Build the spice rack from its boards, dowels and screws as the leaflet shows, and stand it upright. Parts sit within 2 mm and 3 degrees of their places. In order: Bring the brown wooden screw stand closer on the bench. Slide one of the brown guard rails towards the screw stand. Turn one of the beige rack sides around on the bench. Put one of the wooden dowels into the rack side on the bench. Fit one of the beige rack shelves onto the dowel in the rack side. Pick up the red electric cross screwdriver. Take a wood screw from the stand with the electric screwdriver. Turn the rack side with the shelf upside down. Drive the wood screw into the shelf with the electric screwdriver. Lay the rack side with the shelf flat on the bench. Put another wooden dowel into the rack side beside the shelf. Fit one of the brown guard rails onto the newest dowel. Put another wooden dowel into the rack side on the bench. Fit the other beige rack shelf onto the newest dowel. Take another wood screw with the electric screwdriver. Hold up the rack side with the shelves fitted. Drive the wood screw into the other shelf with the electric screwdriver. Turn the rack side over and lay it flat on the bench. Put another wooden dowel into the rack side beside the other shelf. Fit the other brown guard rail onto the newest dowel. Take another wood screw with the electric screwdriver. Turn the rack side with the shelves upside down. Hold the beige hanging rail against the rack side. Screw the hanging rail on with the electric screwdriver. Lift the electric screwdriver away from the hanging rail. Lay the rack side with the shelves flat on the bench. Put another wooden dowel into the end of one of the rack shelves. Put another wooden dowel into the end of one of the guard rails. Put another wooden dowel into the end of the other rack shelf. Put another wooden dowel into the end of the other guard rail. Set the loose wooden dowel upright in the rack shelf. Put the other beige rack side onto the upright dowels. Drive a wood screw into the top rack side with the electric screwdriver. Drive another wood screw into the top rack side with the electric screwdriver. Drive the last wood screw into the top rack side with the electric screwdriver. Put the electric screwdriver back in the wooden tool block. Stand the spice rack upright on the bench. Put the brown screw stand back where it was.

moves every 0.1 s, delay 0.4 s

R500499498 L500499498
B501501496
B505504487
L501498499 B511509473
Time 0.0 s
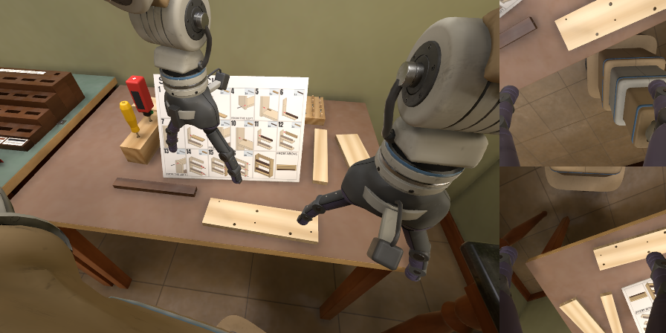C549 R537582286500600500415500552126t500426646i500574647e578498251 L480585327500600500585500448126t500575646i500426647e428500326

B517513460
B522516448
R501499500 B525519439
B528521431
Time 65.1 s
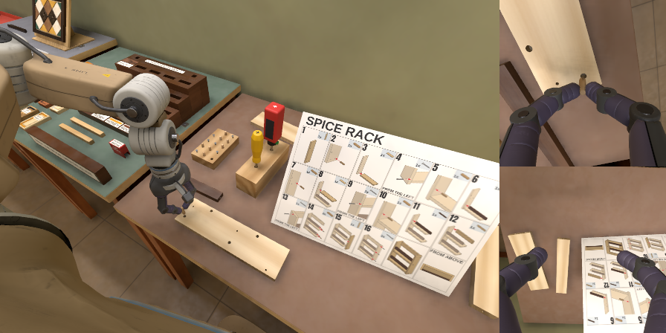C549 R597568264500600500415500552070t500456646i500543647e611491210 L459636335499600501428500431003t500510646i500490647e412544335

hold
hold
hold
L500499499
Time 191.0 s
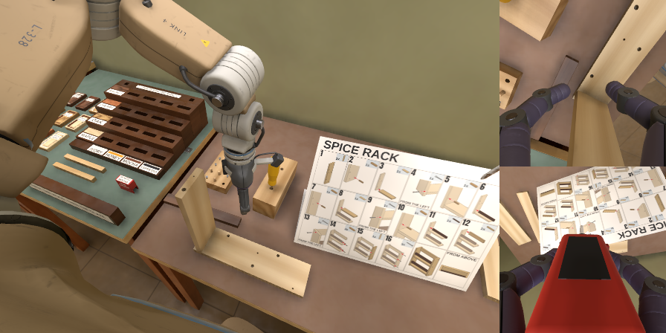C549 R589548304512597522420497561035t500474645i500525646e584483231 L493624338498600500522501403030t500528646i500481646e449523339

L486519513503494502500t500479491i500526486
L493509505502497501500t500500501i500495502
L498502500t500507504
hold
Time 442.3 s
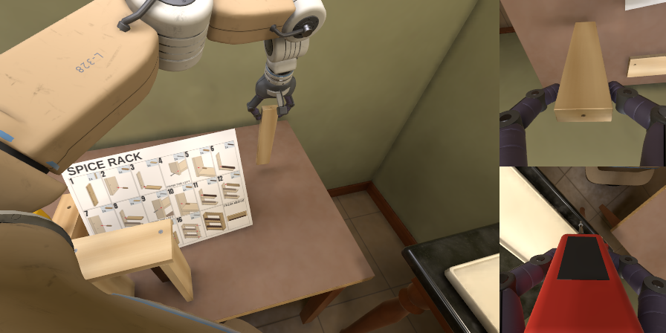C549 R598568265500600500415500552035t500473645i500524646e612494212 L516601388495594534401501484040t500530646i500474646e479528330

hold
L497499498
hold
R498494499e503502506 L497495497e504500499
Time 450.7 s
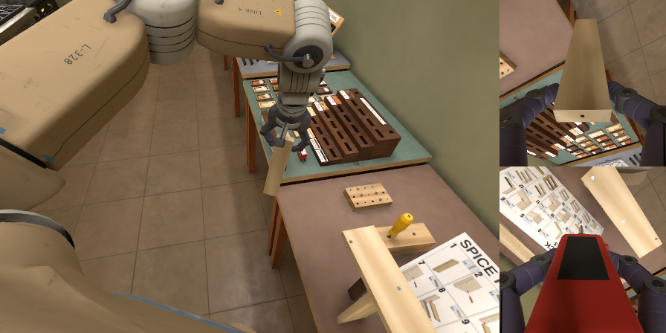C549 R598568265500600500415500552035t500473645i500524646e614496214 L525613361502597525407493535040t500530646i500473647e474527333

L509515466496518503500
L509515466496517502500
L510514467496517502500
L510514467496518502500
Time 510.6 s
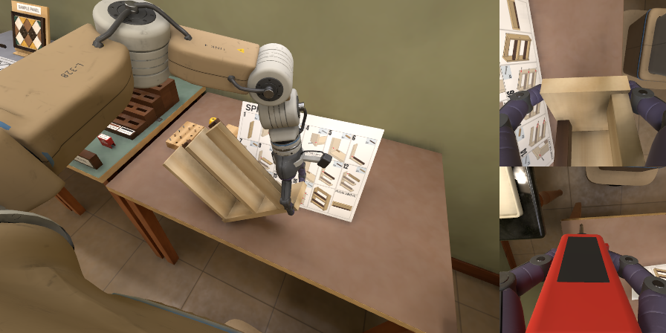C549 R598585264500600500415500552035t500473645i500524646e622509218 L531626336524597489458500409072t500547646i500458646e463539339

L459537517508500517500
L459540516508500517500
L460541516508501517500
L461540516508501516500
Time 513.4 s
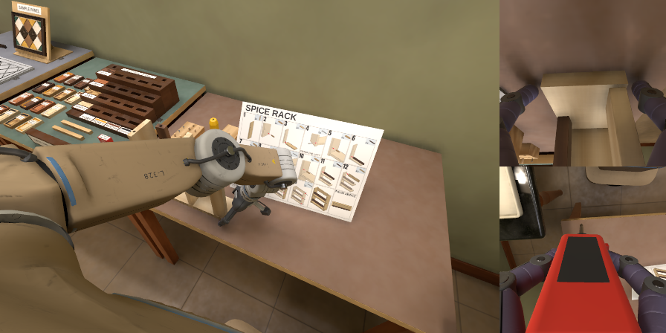C549 R598586264500600500415500552035t500473645i500524646e622509218 L486674357457588520457500410107t500563645i500440647e485577318

hold
hold
hold
hold
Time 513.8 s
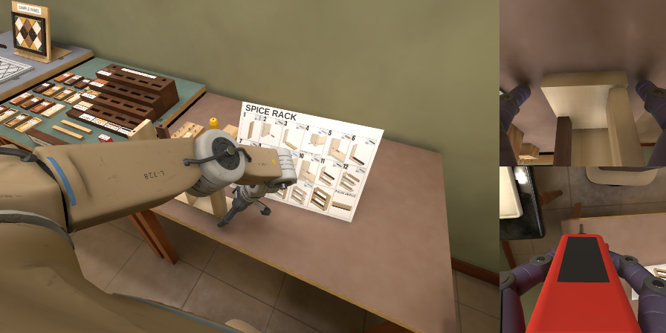C549 R598586264500600500415500552035t500473645i500524646e622509218 L486674357457588520457500410106t500562646i500439647e485577318

L497497498
L496497498
hold
L497498498
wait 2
L503486496t500498500i500502500
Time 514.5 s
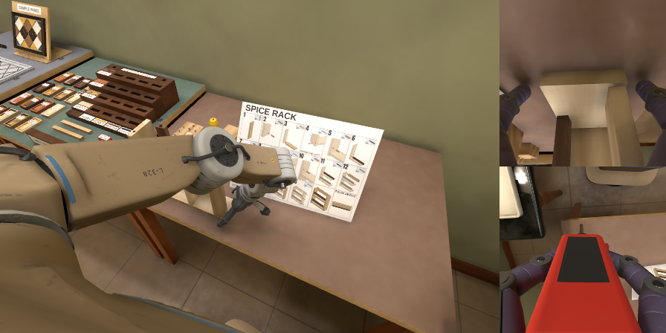C549 R598586264500600500415500552035t500473645i500524646e622509218 L486674357457588520457500410106t500562646i500439647e484577319

L508474493500501499500t500488500i500512500
L514461491498503498500
L519451491496505496500t500490500i500512500
L521444492494509493500t500495500i500512500e488452523
L520441493492513491500t500497500i500512500e487442521
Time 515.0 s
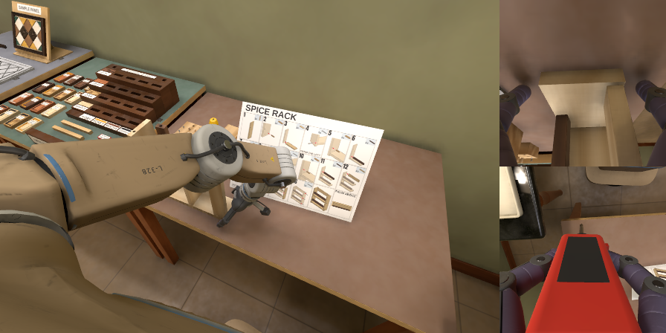C549 R598586264500600500415500552035t500473645i500524646e622509218 L487671356458588520457500410104t500561646i500440647e482572323

L519439493490515490500t500496500i500512500e485437515
L520440493489516490500t500493500i500512500e484440508
L521440494489516489500t500491500i500512500e482450504
L520440495489517489500t500491500i500512500e482459501
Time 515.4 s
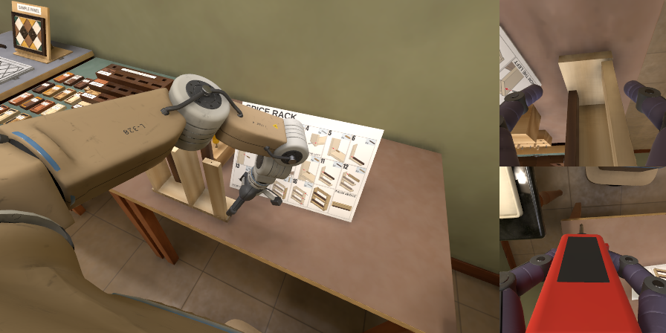C549 R598586264500600500415500552035t500473645i500524646e622509218 L496650353467592519447499415077t500549646i500455647e476551333

L519438497489518489500t500488500i500512500e482460498
L513440499490519491500t500488500i500512500e485460493
L498444506492521494500t500488500i500505500e482465493
L483452512495522496500t500488500i500505500e479472494
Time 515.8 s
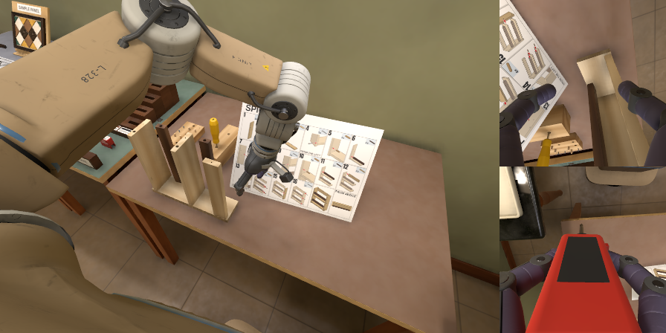C549 R598586264500600500415500552035t500473645i500524646e622509218 L506625351486598512428498430056t500541646i500468647e468528336

L479464512498518498500i500501500
L482477509499512500500t500492497i500517494
L490489505500506501500t500496500i500503500
L497496501t500489497i500516494
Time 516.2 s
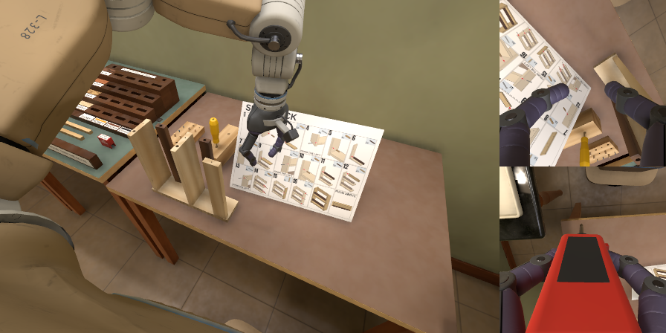C549 R598586264500600500415500552035t500473645i500524646e622509218 L509601352499600501411500455031t500527646i500479647e458513333

Lt500478491i500527485
L499499498500500500500t500501501i500495502
hold
L498499499 B502506498
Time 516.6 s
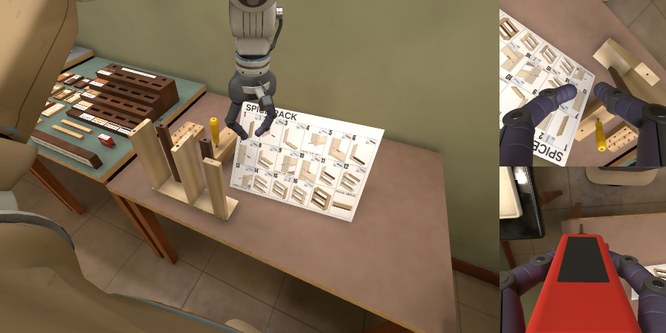C549 R598585264500600500415500552035t500473645i500524646e623509218 L504592356500600500405500470013t500518645i500488645e455509332

B505516495
B508527491
B511537489
Li500499500 B514547486
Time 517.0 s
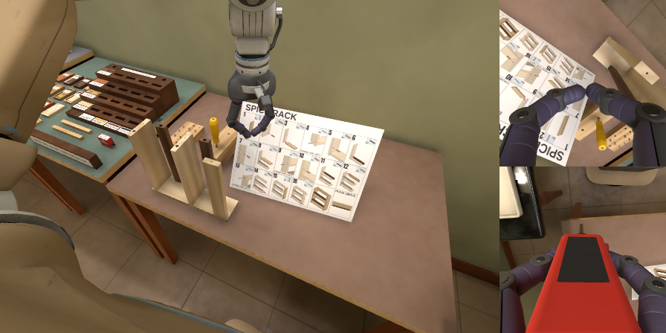C549 R598586264500600500415500552035t500473645i500524646e622509218 L504592356500600500405500470011t500515645i500488645e454509333

B516554484
B518559482
B519562482
B519563481
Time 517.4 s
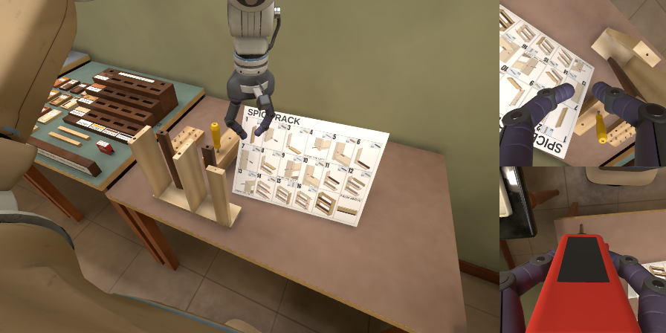C549 R597586265500600500415500552035t500473645i500524646e619509221 L503592356500600500405500470017t500517646i500484647e453509336

B519563481
B518558483
B516553484
B514546486
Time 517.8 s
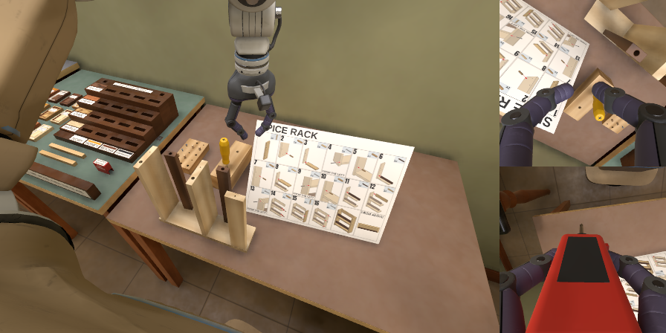C549 R598586264500600500415500552035t500473645i500524646e620509220 L503592356500600500405500470018t500517646i500483647e453509336

B511536490
B507526493
B504515495
hold
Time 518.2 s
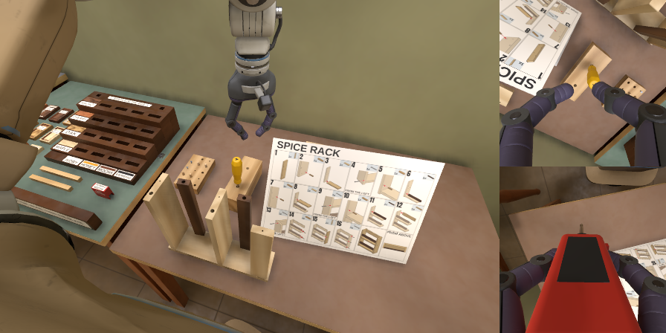C549 R598585264500600500415500552035t500473645i500524646e622509218 L504593355500600500405500470018t500517646i500483647e455509333

hold
hold
hold
hold
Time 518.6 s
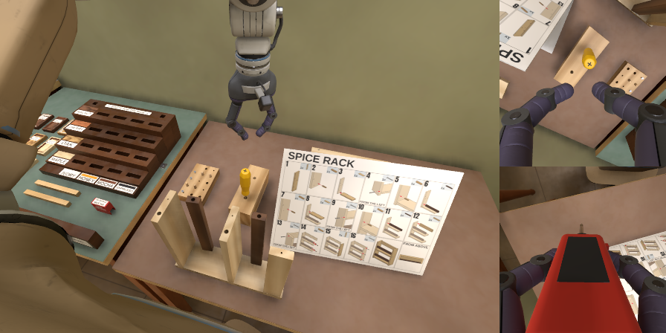C549 R598585263500600500415500552035t500473645i500524646e624509216 L504592355500600500405500470018t500517646i500483647e456509331

L490507501500505500500
L482516503500511500500
L473525505500516500500
L465533508500521500500
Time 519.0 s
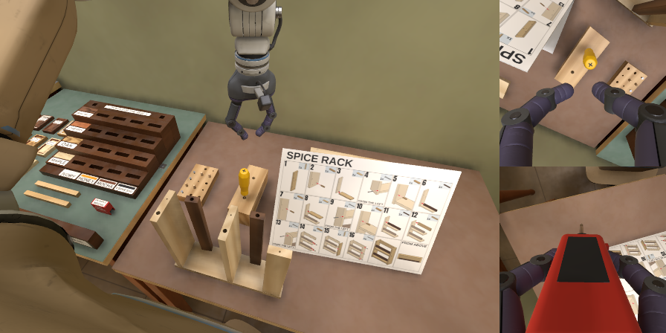C549 R598586264500600500415500552035t500473645i500524646e622509218 L503592356500600500405500470018t500517646i500483647e455509332

L461537509500524500500e472523511
L459539509500525500500e470529511
L458540510500526500500e470534510
L460539509500526500500e473534507
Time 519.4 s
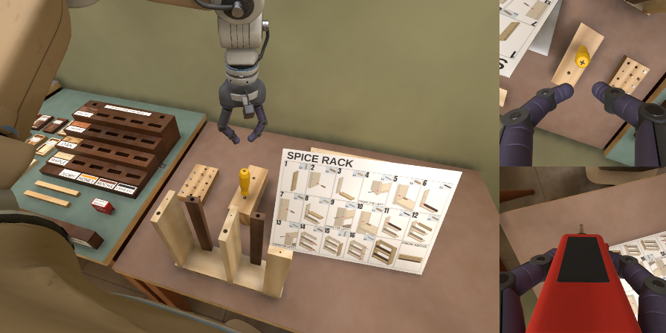C549 R598586264500600500415500552035t500473645i500524646e622509218 L495601358500600500401500488018t500517646i500483647e446514336

L460541510501526500500e474534504
L462542511501526500500e480534502
L468543513501526500500e489532501
L473545515501527500500e498531501
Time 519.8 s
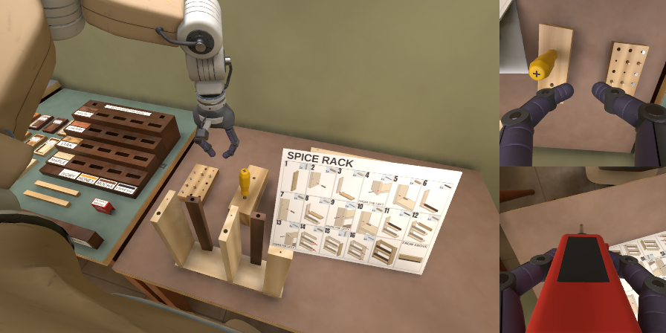C549 R598585264500600500415500552035t500473645i500524646e623509217 L478618362500600499403500525018t500517646i500483647e433527340

L477544515501525500500e503530502
L480541515501523500500
L486531511501518500500
L491520507501513500500e507518500
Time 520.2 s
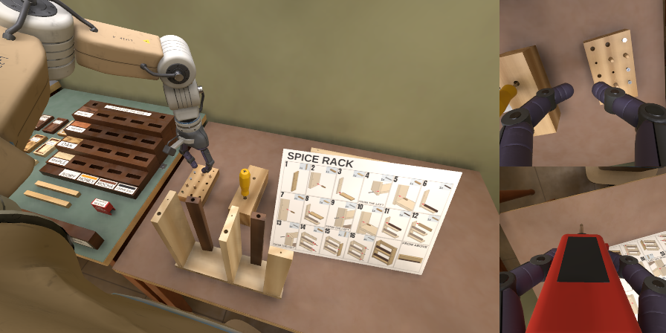C549 R598585264500600500415500552035t500473645i500524646e623509217 L464637368500600499420500559018t500517646i500483647e427540340

L496509503
L499502500501502500500
hold
hold
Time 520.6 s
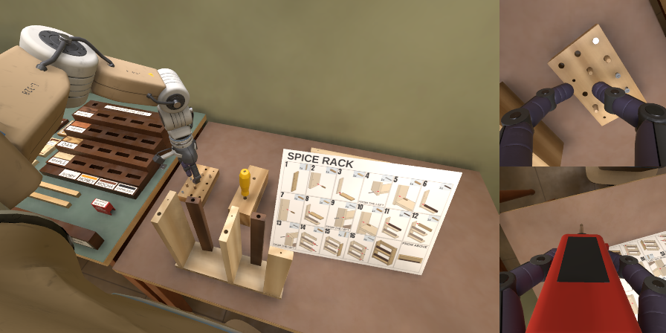C549 R598586264500600500415500552035t500473645i500524646e623509217 L456654374500600499441500581018t500517646i500483647e429550340

hold
hold
L501498499
L502498499
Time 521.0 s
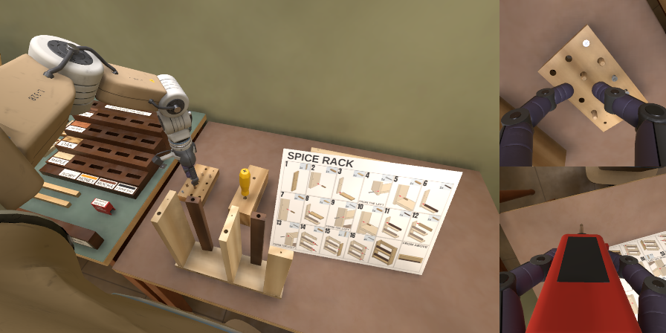C549 R598585264500600500415500552035t500473645i500524646e623509217 L455656375500600500444500583018t500517646i500483647e429551340

R500498498
hold
hold
L500507499
L500516500
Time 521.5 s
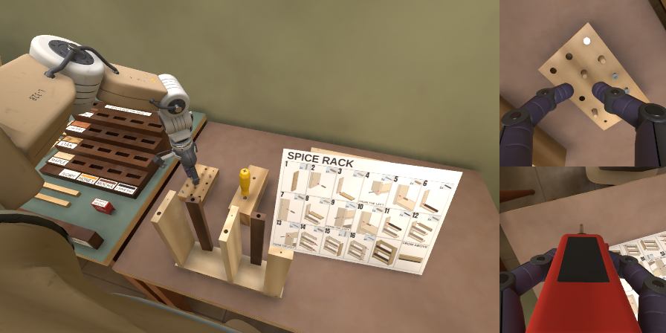C549 R598586264500600500415500552035t500473645i500524646e623509217 L456656375500600500444500583018t500517646i500483647e429551340

L500519500
L500516500
L500513499
L499510498
L499506498
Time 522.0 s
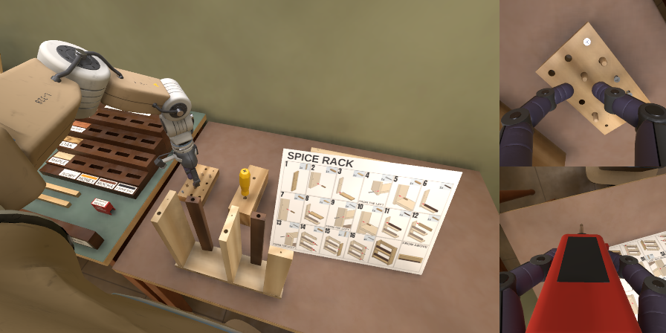C549 R598586264500600500415500552035t500473645i500524646e623509217 L456661376500600500444500583018t500517646i500483647e432555340

hold
hold
L500498499t500496500i500504500
hold
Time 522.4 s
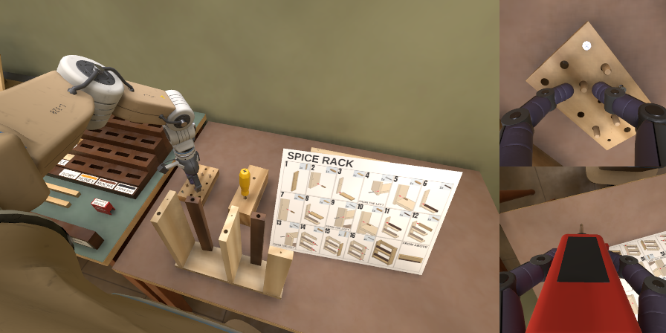C549 R598586264500600500415500552035t500473645i500524646e623509217 L456667376500600500444500583018t500517646i500483647e434559340

Lt500496500i500505500
Lt500496500i500505500
Lt500496500i500505500
Lt500496500i500505500
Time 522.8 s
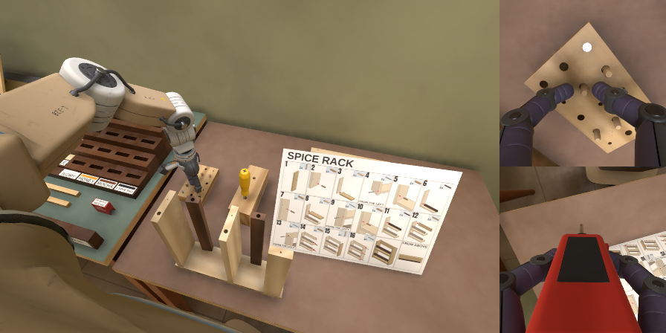C549 R598586264500600500415500552035t500473645i500524646e623509217 L456667376500600500444500583015t500516646i500485647e434559340

Lt500499500i500501500
Lt500497498i500506497
Lt500494497i500510495
hold
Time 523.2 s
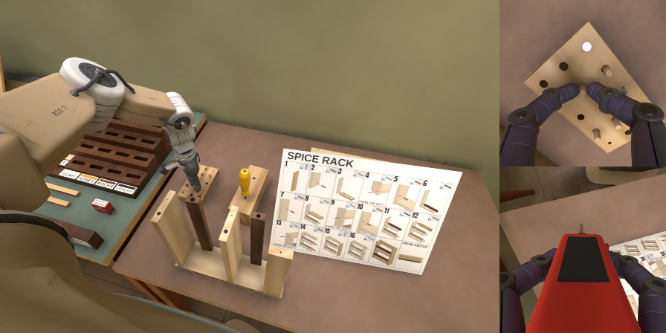C549 R598586264500600500415500552035t500473645i500524646e623509217 L456667376500600500444500583006t500511646i500489647e434559340

hold
L500494498t500494498
L500490498
L500488499
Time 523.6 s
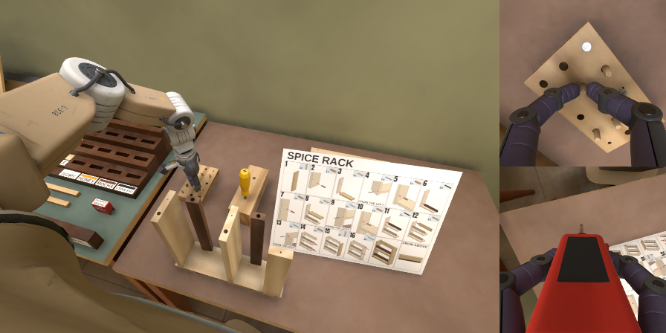C549 R598586264500600500415500552035t500473645i500524646e623509217 L456667376500600500444500583004t500511646i500491646e434559340

L500487499
L500481498
L501474498499499500500
L505471494499498500500
